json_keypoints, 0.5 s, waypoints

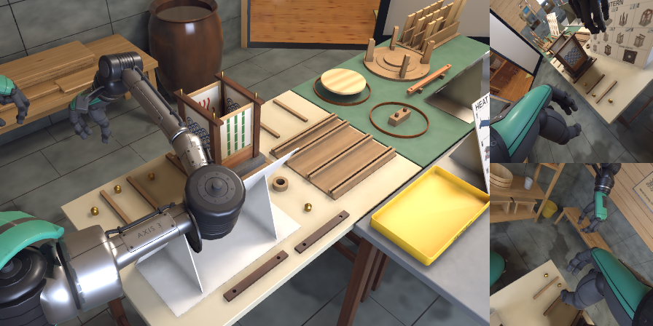R 439 -2 352, 3 0 -100, 3 100 1, 36, tips 15 21 125, 24 72 125, 6 72 125, -10 40 66, -21 39 60. L 435 253 322, 0 0 -100, -76 65 0, 24, tips 15 -27 124, 24 -66 126, 6 -66 125, -10 -41 66, -22 -39 60. Base. Camera -151 -609 980, 68 29 -67, 39 -92 1
{"right": {"points": [434.5, -2.6, 471.7, 437.9, -30.0, 351.6, 439.4, 25.9, 351.9], "thumb": [14.8, 21.5, 124.6], "index": [23.6, 72.3, 125.1], "middle": [6.1, 72.4, 125.3], "ring": [-9.9, 39.9, 65.9], "little": [-21.1, 38.8, 59.8]}, "left": {"points": [435.1, 252.1, 441.9, 418.8, 266.8, 322.0, 452.0, 238.6, 321.9], "thumb": [15.1, -27.4, 124.1], "index": [23.9, -65.7, 125.7], "middle": [6.4, -66.2, 125.0], "ring": [-9.8, -40.7, 65.7], "little": [-21.5, -39.3, 59.6]}, "base": [0.0, 0.0, 0.000]}

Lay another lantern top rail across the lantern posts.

{"right": {"points": [452.6, -196.6, 451.2, 456.0, -225.1, 331.2, 457.5, -167.4, 331.4], "thumb": [14.7, 20.7, 124.6], "index": [23.6, 73.3, 125.0], "middle": [6.1, 72.9, 125.2], "ring": [-9.9, 40.0, 65.6], "little": [-20.9, 38.8, 59.7]}, "left": {"points": [435.0, 253.4, 441.7, 418.9, 267.7, 321.7, 451.6, 239.9, 321.7], "thumb": [14.9, -28.0, 124.3], "index": [23.5, -65.5, 125.3], "ring": [-9.8, -40.7, 65.8], "little": [-21.4, -39.3, 59.7]}, "base": [0.0, 0.2, 0.000]}
